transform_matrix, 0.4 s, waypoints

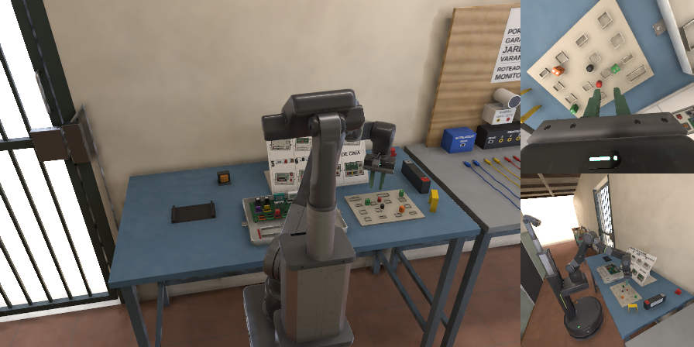R 487 -438 902, 0 1 -100, 50 86 0, 24. Base. Camera -721 185 1771, 84 -12 -53, -16 -99 -3
matrix: -0.863 0.505 -0.003 0.487 0.505 0.863 0.007 -0.438 0.006 0.004 -1.000 0.902; gripper: 0.024
base: 0.000 0.000 0.000

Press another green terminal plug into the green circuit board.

matrix: -0.986 0.164 -0.001 0.497 0.164 0.986 -0.004 -0.554 0.000 -0.004 -1.000 0.886
